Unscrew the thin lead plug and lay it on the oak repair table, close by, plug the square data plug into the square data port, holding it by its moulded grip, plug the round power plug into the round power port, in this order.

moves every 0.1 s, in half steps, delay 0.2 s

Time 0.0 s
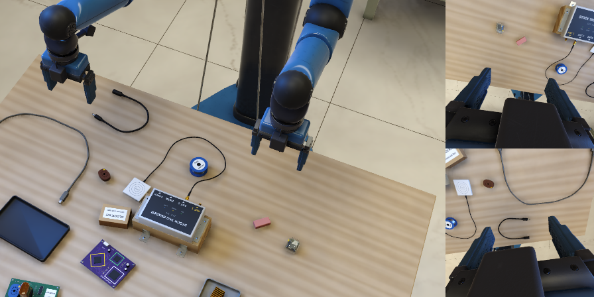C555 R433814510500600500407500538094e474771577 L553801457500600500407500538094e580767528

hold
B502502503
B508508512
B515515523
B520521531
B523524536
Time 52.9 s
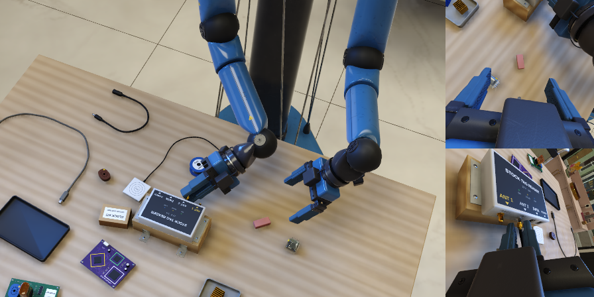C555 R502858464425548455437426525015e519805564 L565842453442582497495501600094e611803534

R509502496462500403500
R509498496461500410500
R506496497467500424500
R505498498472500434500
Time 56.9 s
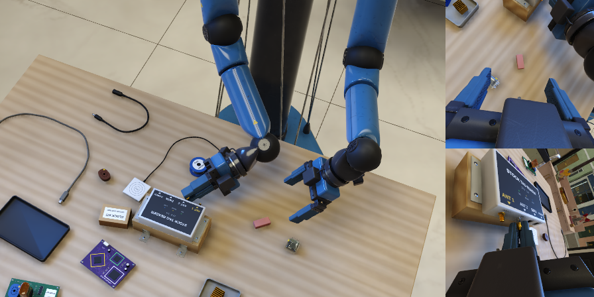C555 R502857464416535458454413519009e524802556 L565842454442582497495501600094e611803534

R503500499493500480500
R503502499483500461500
R503504499475500438500
R503506499468500418500
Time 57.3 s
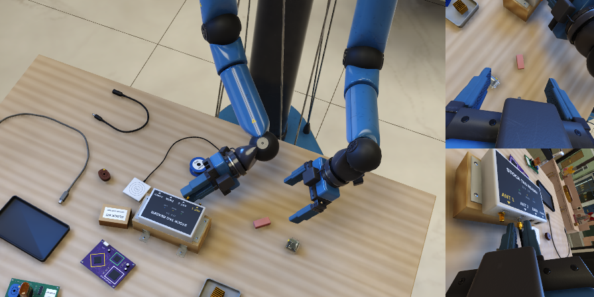C555 R502858464420542457445420523015e521804561 L565842453442582497495501600094e611803534

R505504498462498408500
R508502498459498404500
R509498496463500411500
R509496496468500425500
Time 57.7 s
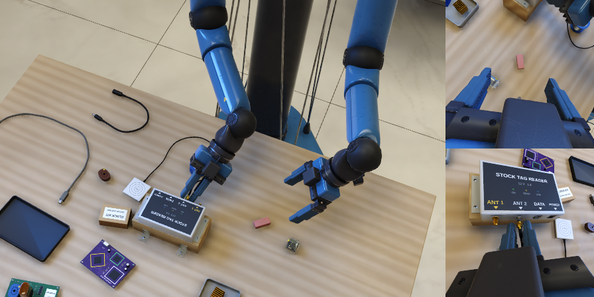C555 R503859464457569441410475536015e512808578 L565842454442582497495501600094e611803534

R506498497474500435500
R505498498476500441500
R504498497477500446500
R503498499479500452500
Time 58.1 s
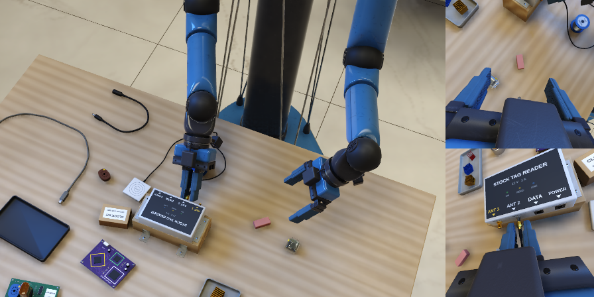C555 R505858463496566425414535536015e510809587 L565842454442582497495501600094e611803534

R504498500481500453500
R504496500481500453500
R504496497481500455500
R504496497483500461491
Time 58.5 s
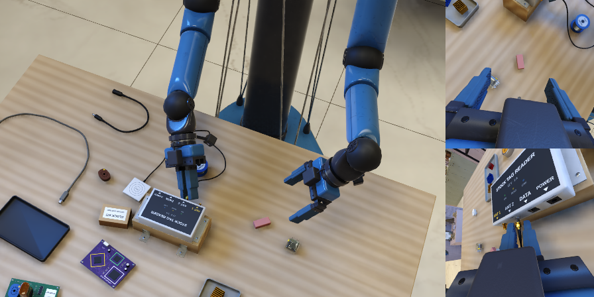C555 R505858463518551416434570527015e511809588 L565842454443582497495501600094e611803534

R503494499488500473500
R500496500
hold
hold
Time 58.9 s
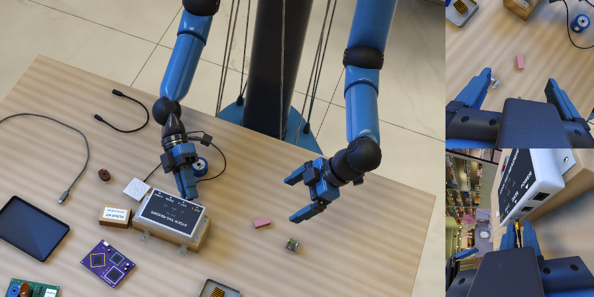C555 R506857463529535411453586519012e510809587 L565842453443582497495501600094e611803534

hold
hold
R502502501504500509500
R502502501509500521500
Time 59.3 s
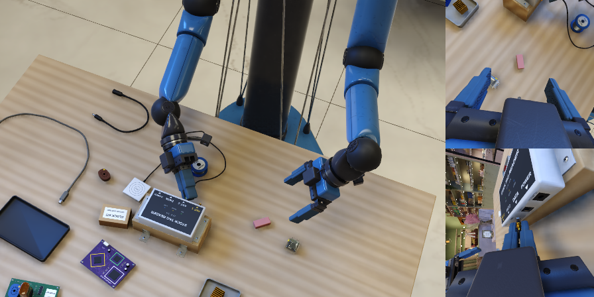C555 R506857463529535411453586519008e510809587 L565842454442582497495501600094e611803534

R501504503514498533500
R499504502516498541500
R499504502519500545500
R499504502519500547500
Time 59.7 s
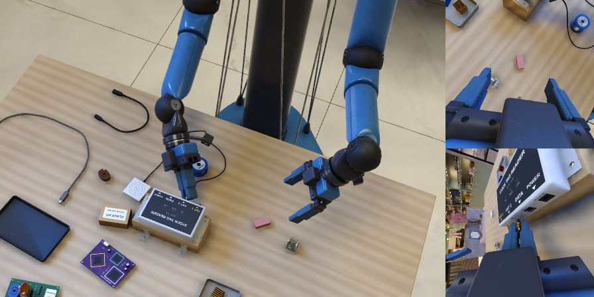C555 R505858463521547414438574525008e510809588 L565842454443582497495501600094e611803534

R499504502520498550500
R498504503521498553500
R498504503524498559500
R498504503527498563500
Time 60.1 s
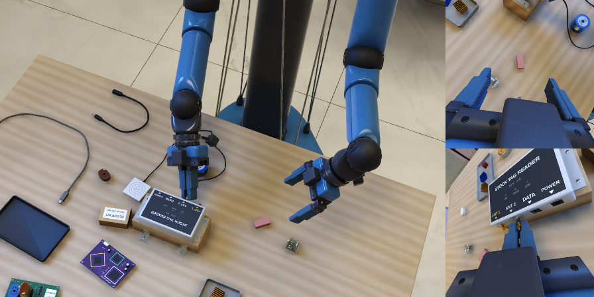C555 R505858463499564423416541535008e510809587 L565842454442582497495501600094e611803534

R497504505527498563500
R497502505527498563500
R497502505527498563500
R497502505528498561500
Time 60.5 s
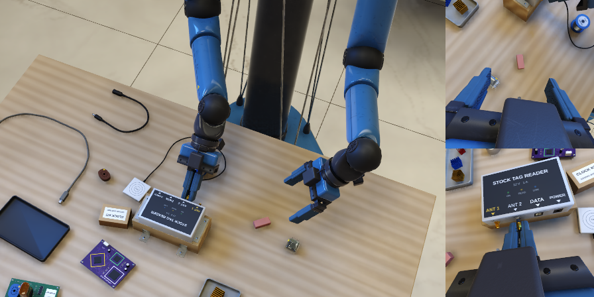C555 R503858464466570437408490539008e512808578 L565842453443582497495501600094e611803534

R497500505530498562500
R496500507529498564500
R496500507528500561500
R499498506525500553500
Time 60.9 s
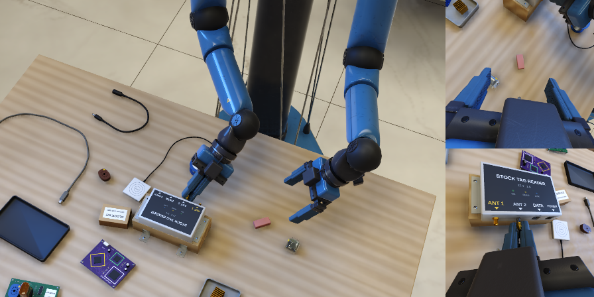C555 R502858464434556450426441531008e518806566 L565842453443582497495501600094e611803534

R501498507520500538500
R501500507512500523500
hold
hold
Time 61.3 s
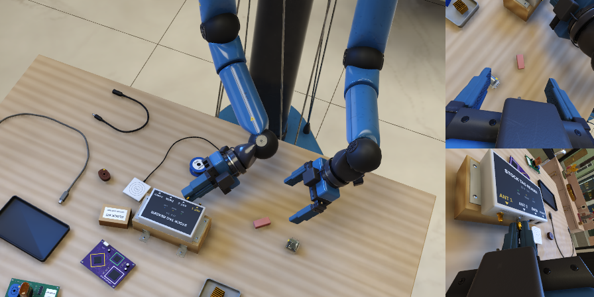C555 R502857464417536458452414520008e523802556 L565842453443582497495501600094e611803534

hold
R502500505503500499507
hold
hold
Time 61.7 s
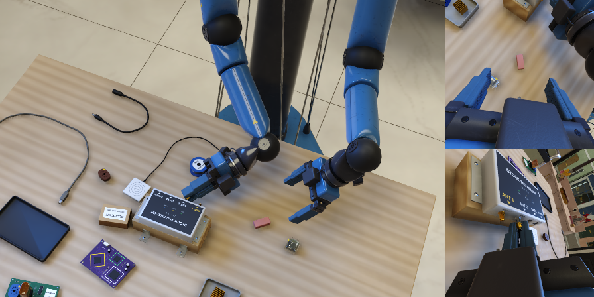C555 R502857464416535458454413519008e523802556 L565842453443582497495501600094e611803534

hold
hold
hold
R500502500499500497500
